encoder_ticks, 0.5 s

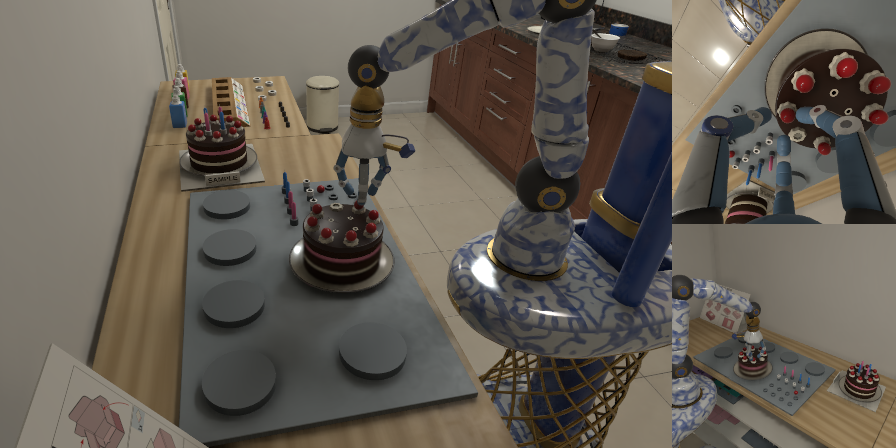R joints 23 3 2 118 0 58 -38, 387 -127 150, 0 0 -100, 96 29 0, 34, tips 0 -25 147, 22 12 146, -22 13 146. Torso joints 494. Base. Camera 631 716 645, -19 -82 -55, -98 21 2
2311,2082,2072,3394,2044,2712,1617,34,0,-25,147,22,12,146,-22,13,146,494,0,0,2048

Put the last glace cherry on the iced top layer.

2376,2154,2037,3315,2047,2721,1325,37,0,-26,147,23,13,146,-23,14,146,494,0,0,2048
